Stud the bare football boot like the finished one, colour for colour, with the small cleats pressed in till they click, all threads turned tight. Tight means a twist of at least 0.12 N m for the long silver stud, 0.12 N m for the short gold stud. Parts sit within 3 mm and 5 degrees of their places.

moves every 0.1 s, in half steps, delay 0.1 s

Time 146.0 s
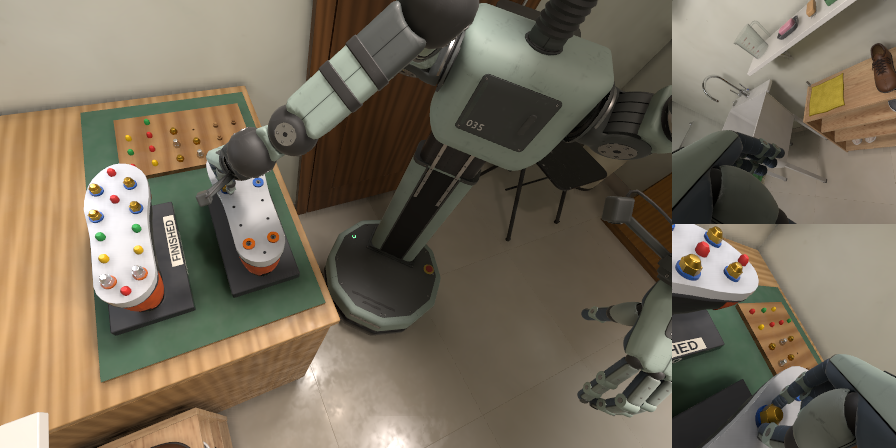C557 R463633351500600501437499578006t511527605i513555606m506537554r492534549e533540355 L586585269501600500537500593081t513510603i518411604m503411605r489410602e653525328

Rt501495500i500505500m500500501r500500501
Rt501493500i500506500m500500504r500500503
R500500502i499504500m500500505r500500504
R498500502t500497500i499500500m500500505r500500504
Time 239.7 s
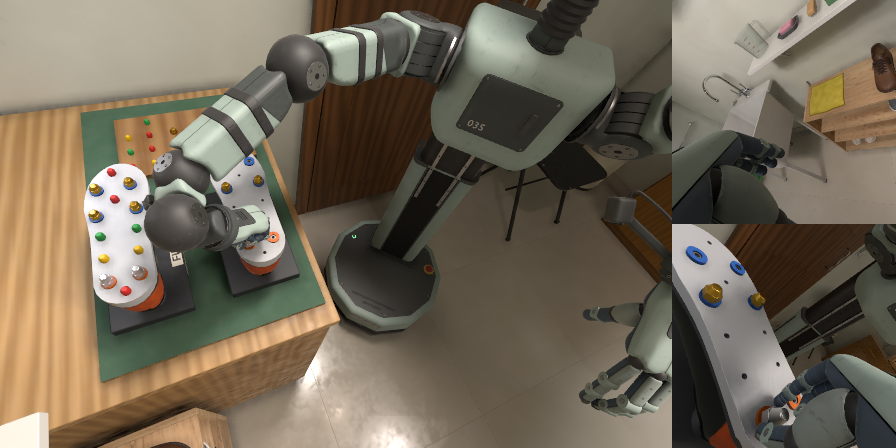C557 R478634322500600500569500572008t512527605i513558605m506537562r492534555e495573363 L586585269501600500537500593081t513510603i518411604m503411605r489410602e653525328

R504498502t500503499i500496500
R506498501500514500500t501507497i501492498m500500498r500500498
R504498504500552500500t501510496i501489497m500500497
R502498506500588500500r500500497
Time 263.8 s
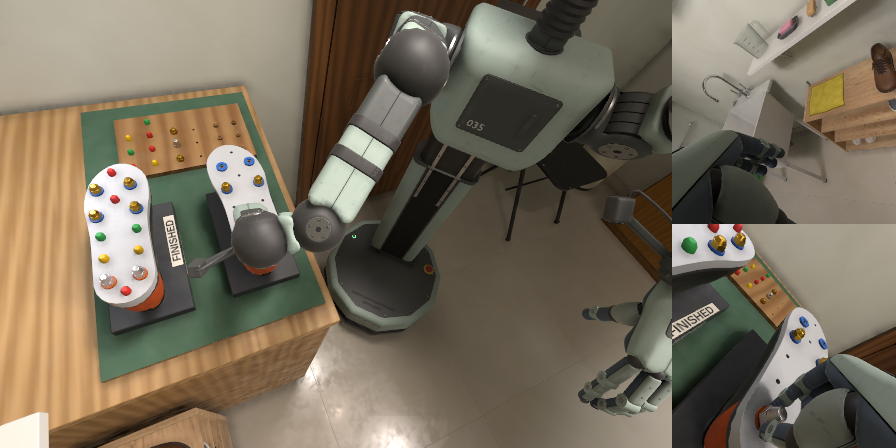C557 R478634322499600501471499596003t511529604i514551605m505538553r491536547e530555347 L586585269501600500537500593081t513510603i518411604m503411605r489410602e653525328

hold
R500498502500506500500
R500498502500510500500
R500498504500510500500t513532483i506471485
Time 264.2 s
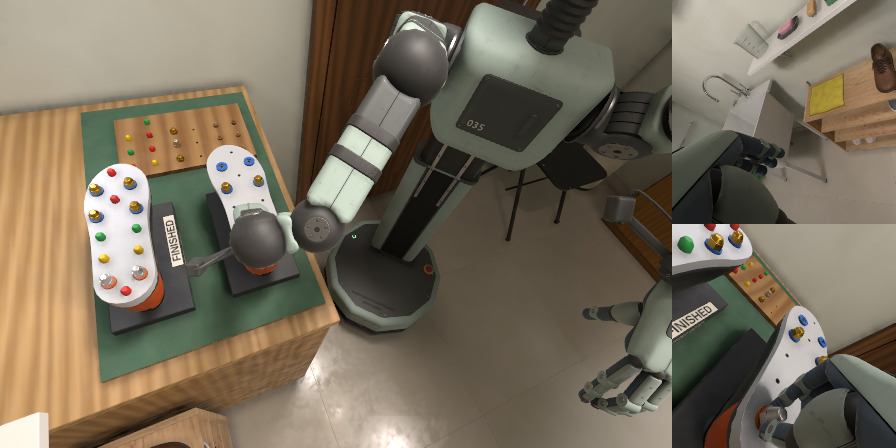C557 R478634322499600501475499597003t511529604i514551605m505538553r491536547e530556346 L586585269501600500537500593081t513510603i518411604m503411605r489410602e653525328

R500498504500510500500
R500498504500512500500
R500498504498512500500
R500498504498512498500
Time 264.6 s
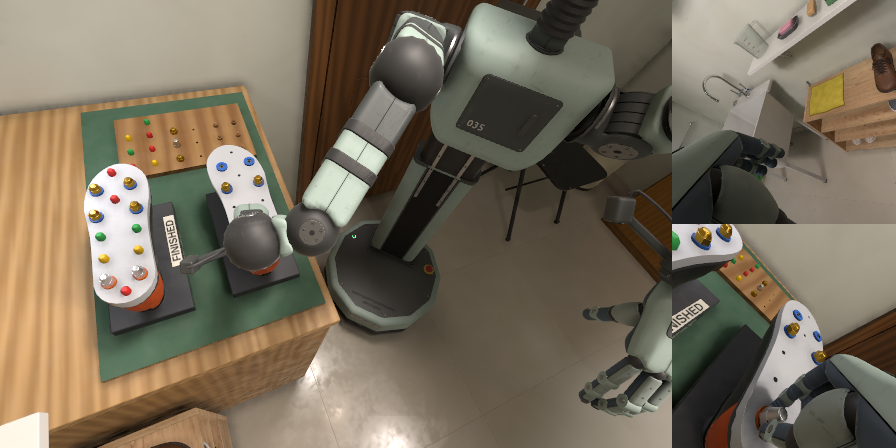C557 R478634322499600500483499599003t511529604i513551605m505538553r491536547e529558346 L586585269501600500537500593081t513510603i518411604m503411605r489410602e653525328

R500498504500510498500
R500498504500506500500t514532482i506472485
hold
hold
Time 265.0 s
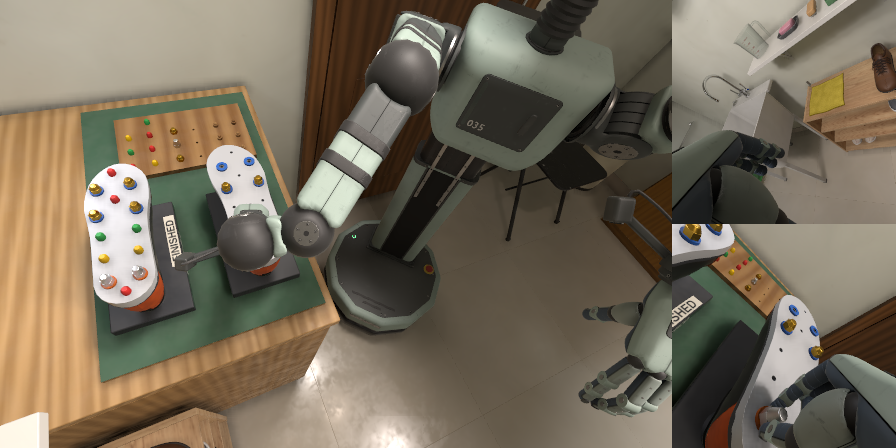C557 R478634322500600501486499599003t511529604i513551605m505538553r491536547e528559346 L586585269501600500537500593081t513510603i518411604m503411605r489410602e653525328

R500498504500506500500
R500498504500510500500
R500498504500512500500
R500498504498512500500
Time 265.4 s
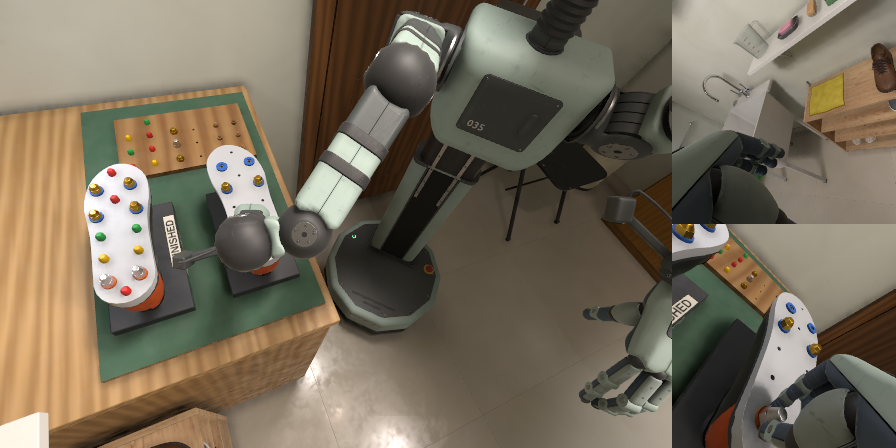C557 R478634322500600501492499600003t511528604i513551605m505538553r491536547e527560345 L586585269501600500537500593081t513510603i518411604m503411605r489410602e653525328

R500498504498510500500t515533482
R500498504500510500500
R500498504500512500500
R500498504500510500500
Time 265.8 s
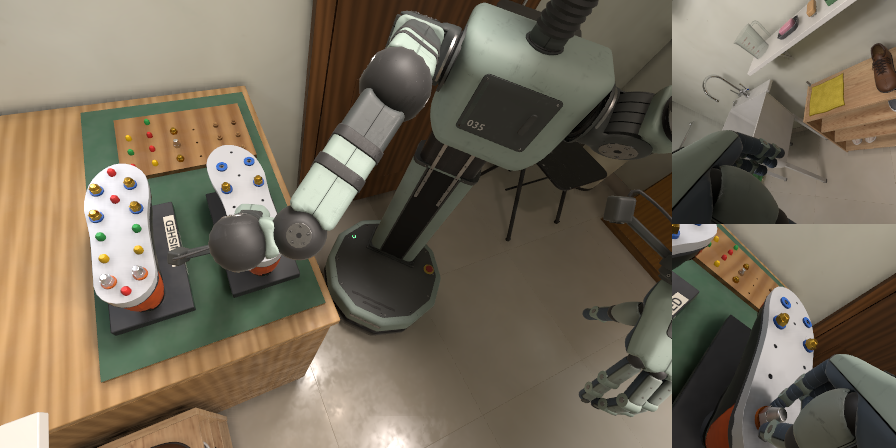C557 R478634322499600501499499600003t511528604i514551605m505538553r491536547e526562345 L586585269501600500537500593081t513510603i518411604m503411605r489410602e653525328

hold
hold
R500498504498506500500
R500498504498508500500
